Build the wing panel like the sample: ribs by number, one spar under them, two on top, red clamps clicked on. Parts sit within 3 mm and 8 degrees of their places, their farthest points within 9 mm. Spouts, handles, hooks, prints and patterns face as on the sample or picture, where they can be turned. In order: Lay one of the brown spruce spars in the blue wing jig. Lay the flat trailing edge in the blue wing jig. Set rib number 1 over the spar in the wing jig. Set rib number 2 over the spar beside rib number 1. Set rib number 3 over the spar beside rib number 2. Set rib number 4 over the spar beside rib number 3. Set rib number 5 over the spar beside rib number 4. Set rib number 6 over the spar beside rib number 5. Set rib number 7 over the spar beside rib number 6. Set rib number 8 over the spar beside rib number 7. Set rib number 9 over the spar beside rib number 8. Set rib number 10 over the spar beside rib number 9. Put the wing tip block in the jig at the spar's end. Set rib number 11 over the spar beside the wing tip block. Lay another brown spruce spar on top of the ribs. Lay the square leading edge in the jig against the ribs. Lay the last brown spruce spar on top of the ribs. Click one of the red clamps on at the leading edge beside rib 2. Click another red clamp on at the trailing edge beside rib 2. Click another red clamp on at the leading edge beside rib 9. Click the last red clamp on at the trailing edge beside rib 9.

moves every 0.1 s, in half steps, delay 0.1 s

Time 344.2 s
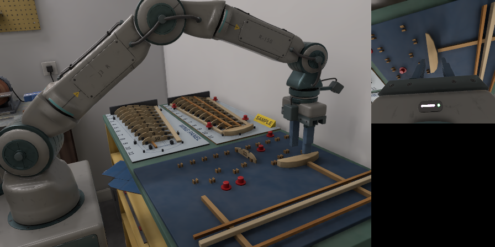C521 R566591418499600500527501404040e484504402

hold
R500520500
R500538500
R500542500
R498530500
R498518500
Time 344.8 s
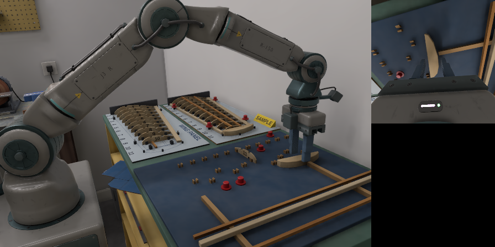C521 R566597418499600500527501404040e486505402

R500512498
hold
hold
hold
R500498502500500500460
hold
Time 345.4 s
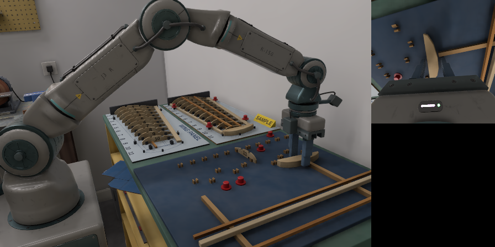C521 R566599418499600500526501404040e486506402

hold
hold
R500498498
R500488500
R498472500
R487450506
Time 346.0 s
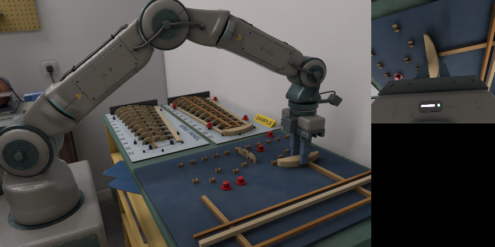C521 R566598418499600500526501404026e486506402

R470438512
R442442526500498500500
R414460535
R398478545500496500500
R396488547500496500500
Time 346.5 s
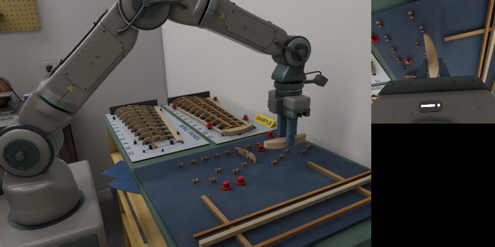C521 R555586422500600500527500404026e476494403

R396496545500496502500
R394500545500496502500
R394500547
R394500547500496500500
R396500547500496500500
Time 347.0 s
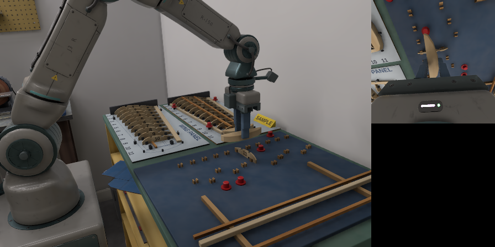C521 R528584434500600500530500405026e458481406

R396500545500496500500
R396500545502496502500
R394500547502496502500
R396502547500496502500
R396504547500496500500
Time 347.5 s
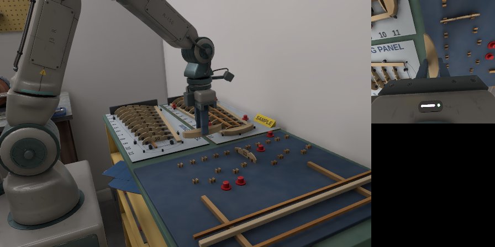C521 R502584446500600501534501406026e442474406

R396512545500496500500
R400522544500496500500
R418538536500496502500
R441550528
R469546516
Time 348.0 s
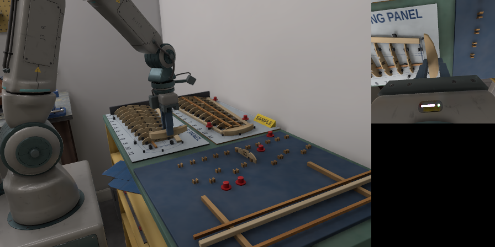C521 R476589456500600500537500407026e432471408

R489530506
R498516500
R500508498
hold
hold
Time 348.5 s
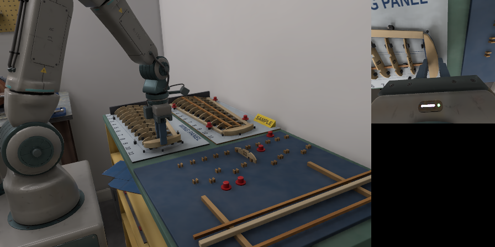C521 R472596458499600500537500407026e435472412

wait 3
R500502500
R500506500502500500500
R500512500
R500514500
R500514500
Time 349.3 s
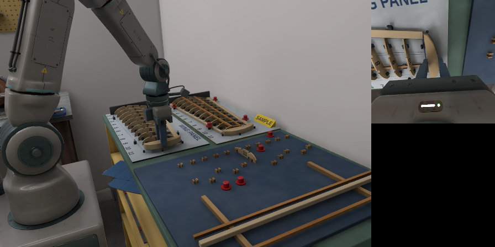C521 R472598458499600501537501407026e436473412

R500512500
hold
hold
hold
R500500500500500500510
R500500500500500500507
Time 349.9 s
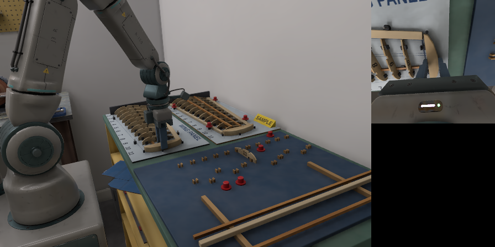C521 R472600458499600501537501407026e437473413

hold
hold
R500494500
R500482500
R509462497500494500500
R520440489500484500500
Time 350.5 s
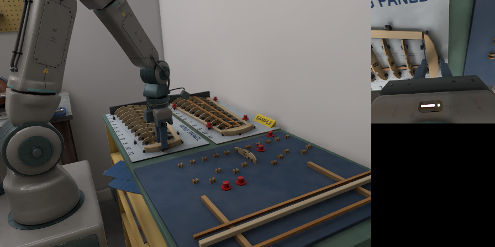C521 R472598458499600501537501407033e436473412

R546436479500468500500
R572450466500448500500
R591472457498434500500
R598486454498430500500
R598494454500428500500
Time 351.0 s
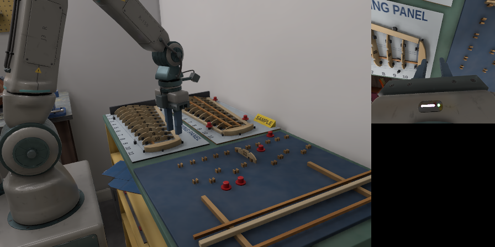C521 R483586454499600501561501421033e435471406

R598498456500428500500
R600500456500428498500
R598500456500428498500
R598502454500428498500
R598504454500428498500
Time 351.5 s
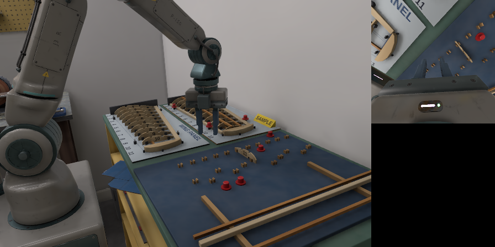C521 R511585441499600501598501478033e449476403

R593510458500432498500
R583516462500438500500
R565520471500452500500
R539520482500470500500
R517516493500484498500
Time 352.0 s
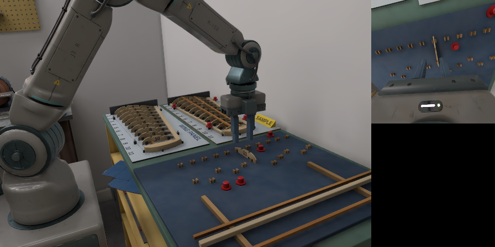C521 R533588431499600501594501533033e465485397

R507510497
hold
hold
hold
hold
hold
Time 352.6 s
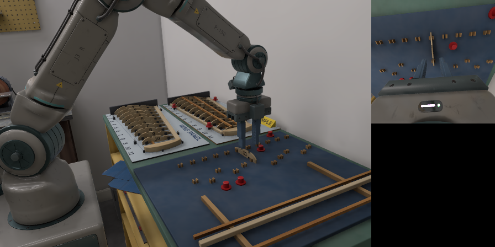C521 R535590430499600501592500539033e467486396

hold
R500510500500500500480
R498522502
R498528500
R500524500
R500518498
R500512500
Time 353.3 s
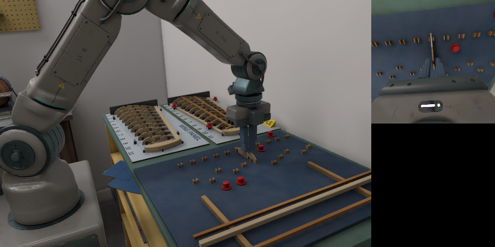C521 R535595430499600501592500539013e469488397

hold
R500500500
hold
hold
R500500500500500500487
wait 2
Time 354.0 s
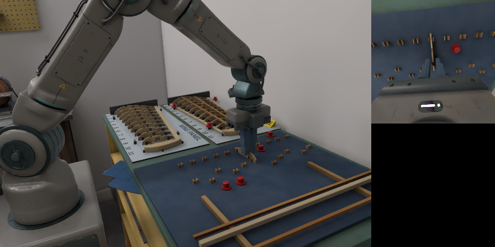C521 R535596430499600501592500539002e470488397

hold
R500494500
R500482500
R496462501500504500500
R485444506500510500500
R461440518500524500500
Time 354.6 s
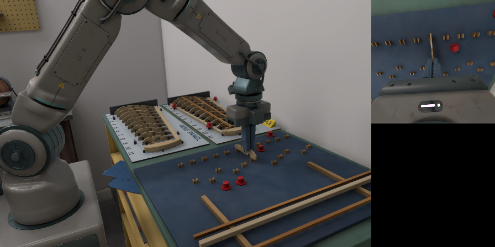C521 R535593430499600501592500538002e468487397

R432450532500544500500
R411468543500560500500
R402482548500566500500
R400492548500568502500
R400496548500568502500
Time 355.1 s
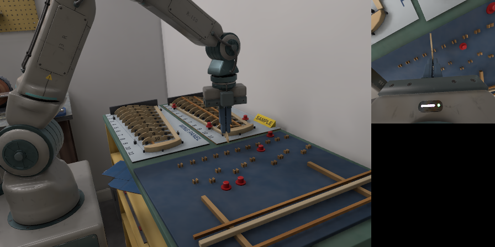C521 R518582439500600501600500500002e452477401

R400500548500568502500
R400500548500568500500
R400502548500570500500
R400502548500570500500
R402510548502568502500
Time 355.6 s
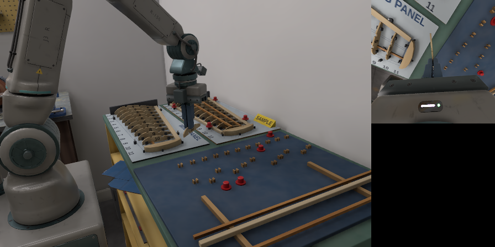C521 R492582450500600500582500443002e437472405

R404518548502566502500
R415530542502558502500
R435544531500546500500
R461546518500530500500
R483536507
